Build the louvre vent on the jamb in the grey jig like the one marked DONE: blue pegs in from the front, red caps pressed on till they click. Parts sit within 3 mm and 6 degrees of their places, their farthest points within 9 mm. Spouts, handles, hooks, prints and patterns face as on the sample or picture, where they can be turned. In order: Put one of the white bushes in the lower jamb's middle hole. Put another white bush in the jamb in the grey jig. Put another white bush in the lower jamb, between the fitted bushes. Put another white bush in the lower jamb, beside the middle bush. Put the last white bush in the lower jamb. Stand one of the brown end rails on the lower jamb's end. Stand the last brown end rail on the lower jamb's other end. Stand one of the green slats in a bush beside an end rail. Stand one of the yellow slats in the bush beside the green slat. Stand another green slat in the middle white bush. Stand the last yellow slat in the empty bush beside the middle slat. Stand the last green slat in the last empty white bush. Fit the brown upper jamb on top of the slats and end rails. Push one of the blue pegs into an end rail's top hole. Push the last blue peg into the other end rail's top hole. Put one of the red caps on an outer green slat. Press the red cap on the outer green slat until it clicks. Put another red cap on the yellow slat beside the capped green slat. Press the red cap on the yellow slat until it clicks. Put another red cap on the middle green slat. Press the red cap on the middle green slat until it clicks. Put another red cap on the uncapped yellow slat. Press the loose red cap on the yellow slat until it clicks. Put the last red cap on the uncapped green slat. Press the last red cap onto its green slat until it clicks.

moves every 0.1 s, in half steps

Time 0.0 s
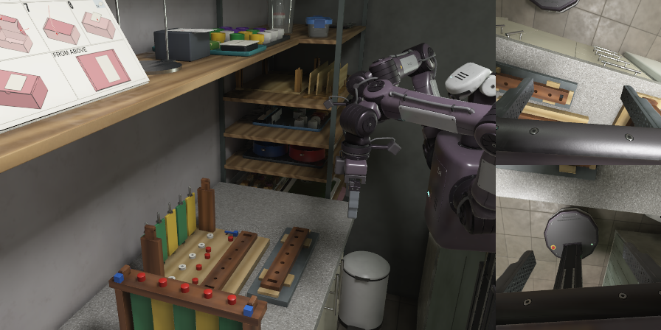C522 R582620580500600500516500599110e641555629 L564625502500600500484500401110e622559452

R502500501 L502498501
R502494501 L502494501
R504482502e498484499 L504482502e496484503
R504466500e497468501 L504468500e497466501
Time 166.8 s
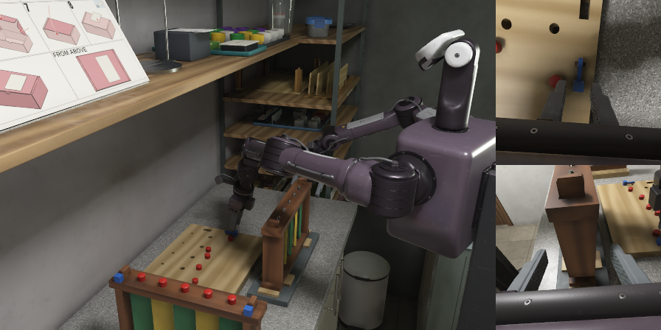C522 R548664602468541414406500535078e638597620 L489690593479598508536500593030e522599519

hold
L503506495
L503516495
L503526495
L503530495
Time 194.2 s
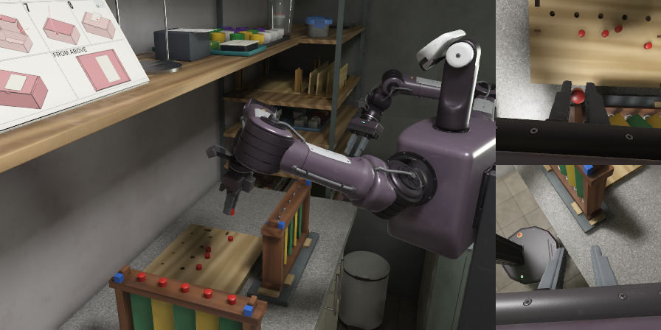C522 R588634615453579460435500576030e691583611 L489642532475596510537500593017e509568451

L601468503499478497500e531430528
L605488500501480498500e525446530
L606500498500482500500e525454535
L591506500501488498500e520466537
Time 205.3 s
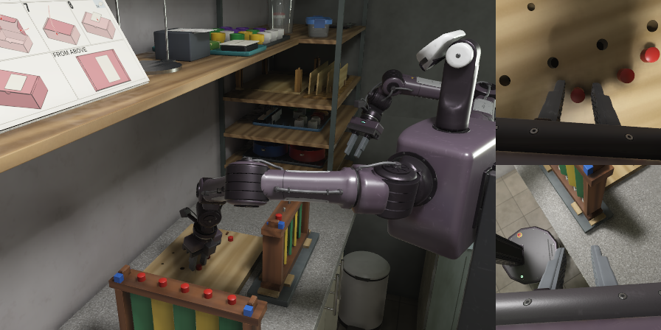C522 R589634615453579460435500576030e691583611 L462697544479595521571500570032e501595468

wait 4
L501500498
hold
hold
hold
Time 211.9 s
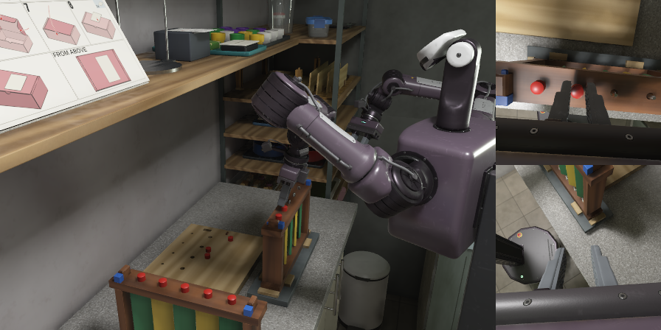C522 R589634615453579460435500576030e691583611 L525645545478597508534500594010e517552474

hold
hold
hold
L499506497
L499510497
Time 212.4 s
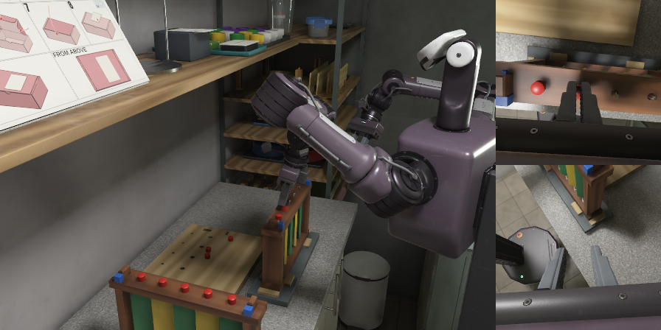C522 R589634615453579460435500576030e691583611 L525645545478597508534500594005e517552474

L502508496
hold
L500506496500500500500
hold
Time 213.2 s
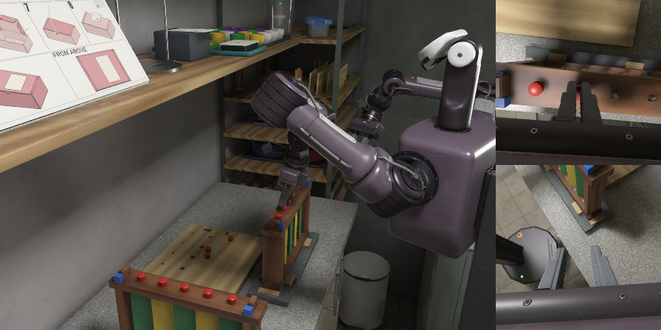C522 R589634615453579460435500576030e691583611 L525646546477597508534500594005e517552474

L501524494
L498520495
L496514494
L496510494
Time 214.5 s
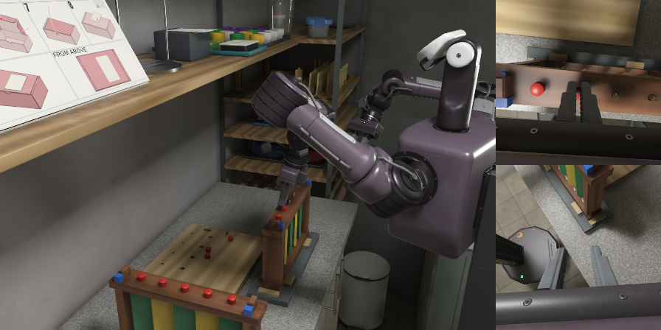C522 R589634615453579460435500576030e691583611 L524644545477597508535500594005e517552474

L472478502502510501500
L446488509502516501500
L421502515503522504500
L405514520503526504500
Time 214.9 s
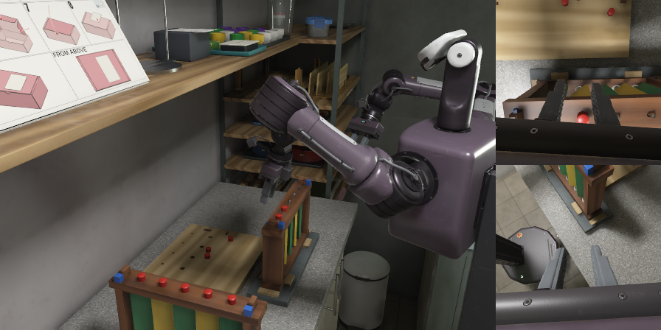C522 R589634615453579460435500576030e691583611 L511643548477597513548500588032e516553470

L404530519503530504500e472540493
L411544519505534504500e463558493
L423560516505534504500e462568495
L433572514505534504500e465572498
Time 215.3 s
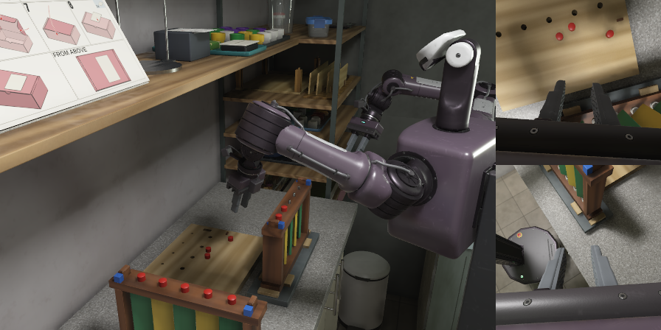C522 R588634615453579460435500576030e691583611 L492654553479596520568499573032e509564468

L440580513505534503500e473564505
L444584515505532503500e478562509
L444586515505530504500e481562515
L446584514505530504500e485558522
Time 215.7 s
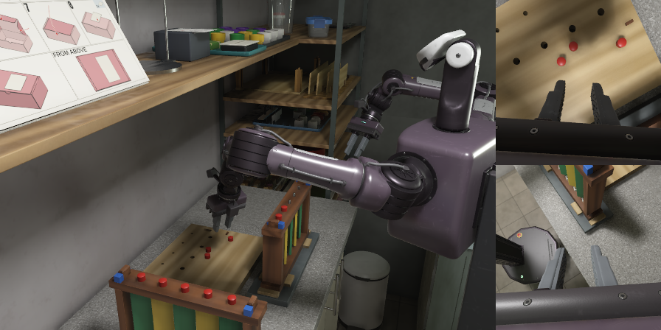C522 R589634615453579460435500576030e691583611 L480671556482595526582499557032e504578469

L449582513503526504500e488562525
L452576512504522502500
L464558509504516502500
L479534507502508501500
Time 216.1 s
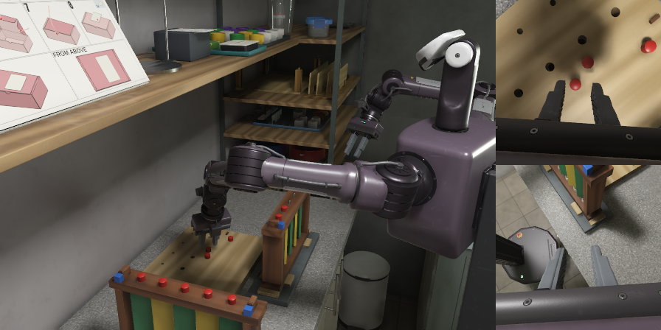C522 R588634615453579460435500576030e691583611 L468688559486594530591500542032e502588473

L492514503502504501500
hold
hold
hold
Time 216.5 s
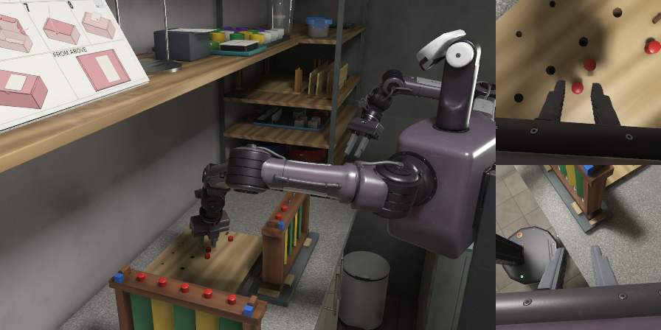C522 R589634615453579460435500576030e691583611 L468689559486594531591500541032e502590474

hold
hold
L503498499
L504498500
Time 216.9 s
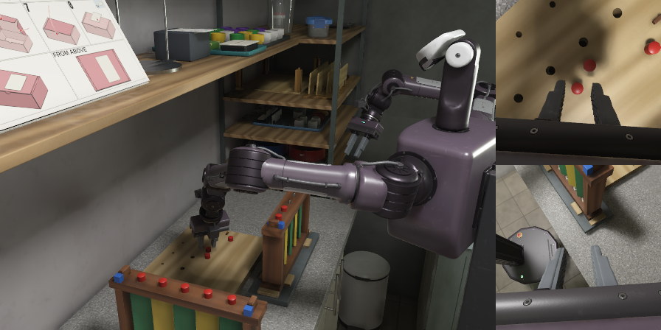C522 R588634615453579460435500576030e691583611 L468689559486594531591500541032e502590474

hold
hold
hold
L498506499
L497516501
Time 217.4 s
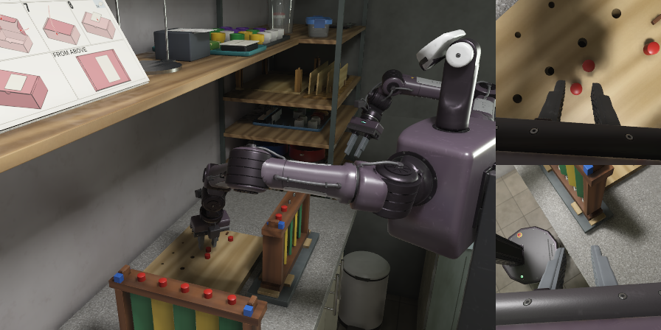C522 R589634615453579460435500576030e691583611 L468690560486594531591500541032e502590475

L497526501
L497530501
L500526500
L501518498
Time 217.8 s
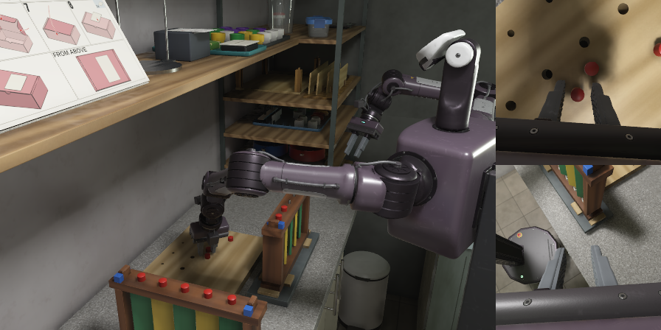C522 R588634615453579460435500576030e691583611 L467696560486594531591500541032e502593477

L502508496
L502502496
hold
L501498498500500500468
hold
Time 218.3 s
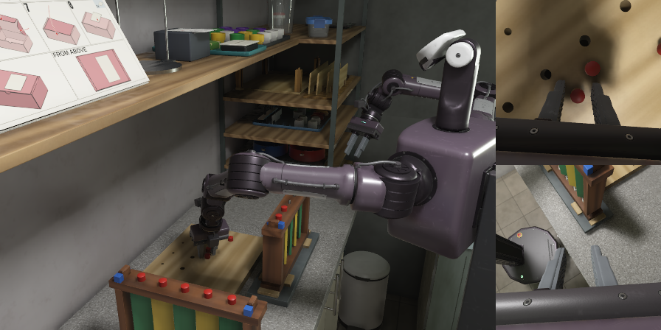C522 R589634615453579460435500576030e691583611 L467697560486594531591500541032e502594478

hold
hold
hold
hold
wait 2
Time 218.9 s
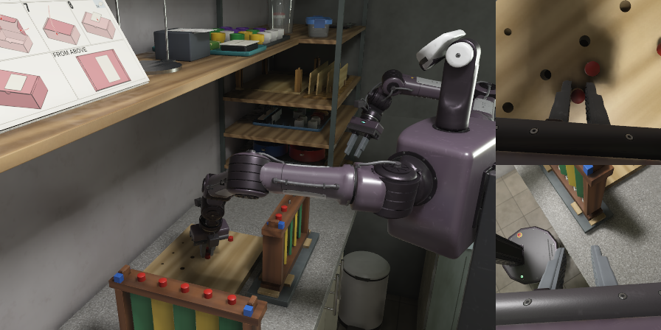C522 R589634615453579460435500576030e691583611 L467697560486594531591500541017e502594478

L502482496500498500500
L504460497500494500500
L513432497500490500500
L526412497500486500500
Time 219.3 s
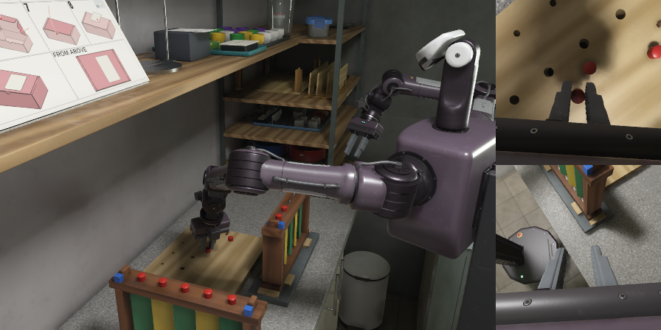C522 R588634615453579460435500576030e691583611 L468689560485594530589500545017e502590475

L541402498500482500500
L552404499500480500500
L555406498498478499500e510454498
L556408499498476499500
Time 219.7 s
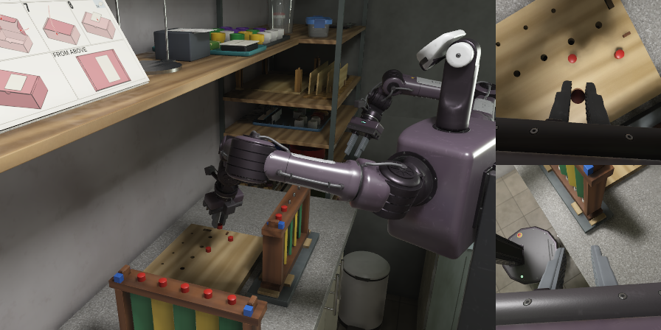C522 R589634615453579460435500576030e691583611 L479668560480594528582500558017e503580470

L556408499498476499500
L559410498498476499500
L568416498500474500500e517454520
L578426496500472500500e527438527
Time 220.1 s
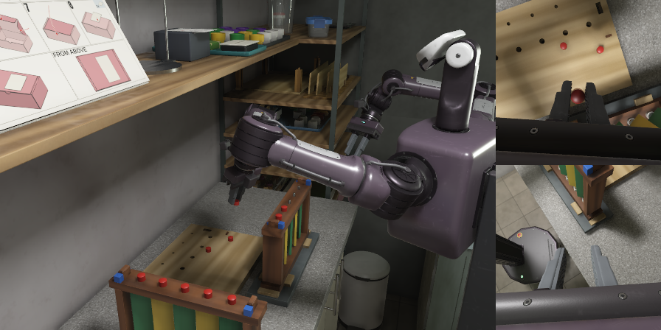C522 R588634615453579460435500576030e691583611 L492648560475594524569500572017e506571471

L589444495500474500500e538426532
L600466491498476499500e543428535
L605484489499478497500e545438540
L605496491501480498500e541452543
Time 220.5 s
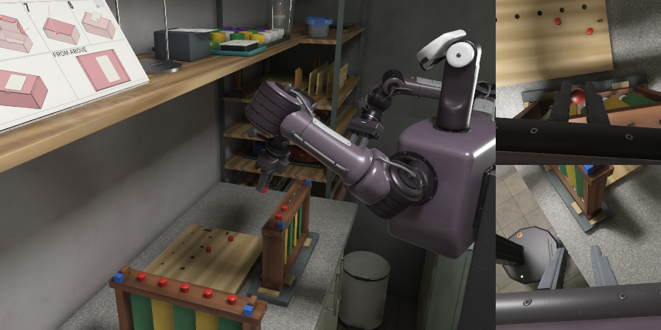C522 R589634615453579460435500576030e691583611 L513640559471594518554500584017e515555477

L591506491500484500500e531474542
L571512492500490500500e526482537
L540516495501494498500e519486525
L516518495e511492514
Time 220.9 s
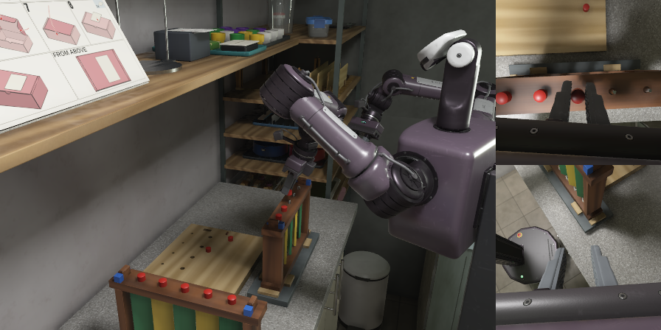C522 R589634615453579460435500576030e691583611 L529642559469594516547500588017e522549485

L503516495
L499508497
hold
hold
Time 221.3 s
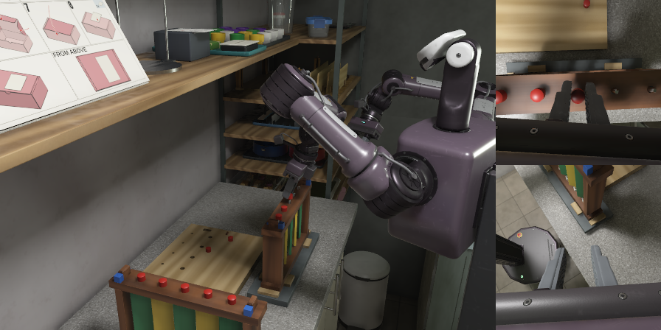C522 R588634615453579460435500576030e691583611 L529644558470594516546500589017e522550486

hold
L500506496
L501514494
L501516494
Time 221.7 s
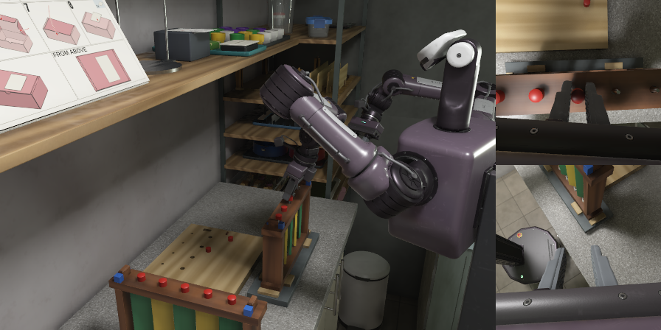C522 R589634615453579460435500576030e691583611 L530646558470594516547500588017e521550486

L500514496500500500510
L499508497500500500507
hold
hold
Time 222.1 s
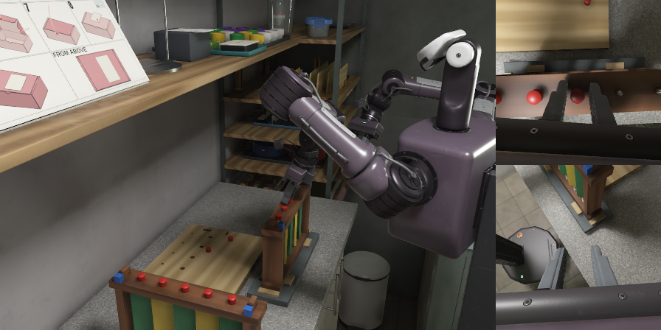C522 R589634615453579460435500576030e691583611 L529648558470594516547500589024e521551487

L502498496
L503492495498500495500
L503484495495500488500
L502482496493500488500
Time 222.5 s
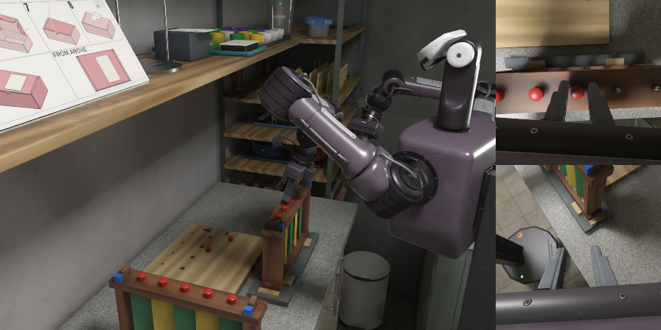C522 R589634615453579460435500576030e691583611 L530646558475596513547500589024e520551486

L502484496495500488500
L502490496
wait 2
L500500496500500500483
hold
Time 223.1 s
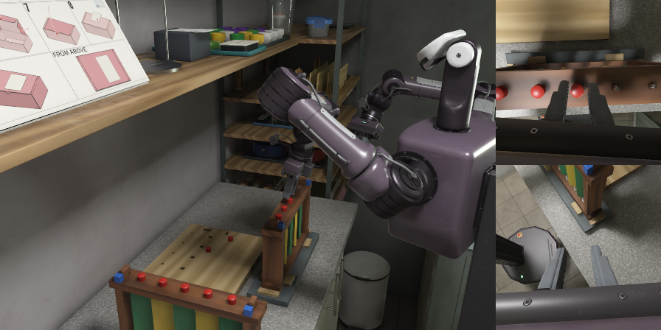C522 R589634615453579460435500576030e691583611 L530644558479597511547500588024e520551484

hold
L499498497
hold
hold
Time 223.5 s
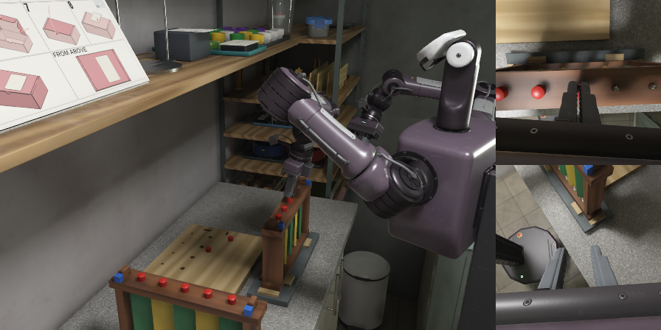C522 R589634615453579460435500576030e691583611 L530644558479597511547500588003e520551484

L502502496
L502506496
L500508496
L499506497
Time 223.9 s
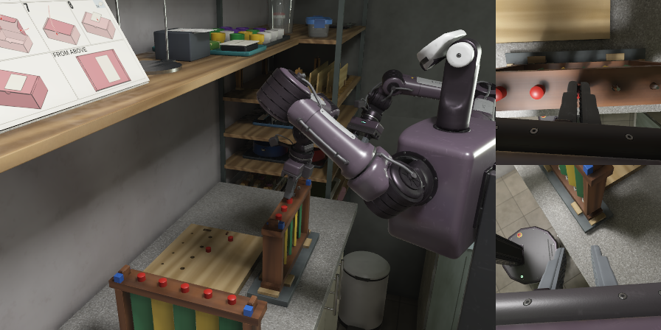C522 R589634615453579460435500576030e691583611 L530645558479597511547500588003e520552485

L499504497
hold
hold
L500510496
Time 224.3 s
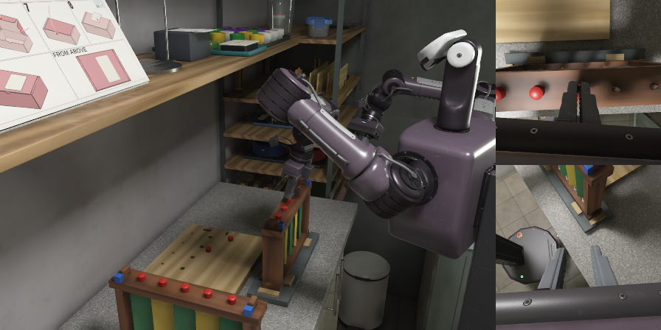C522 R589634615453579460435500576030e691583611 L530646558479597511547500588003e520552485

L500516496
L500520496
L498524495
L498518495
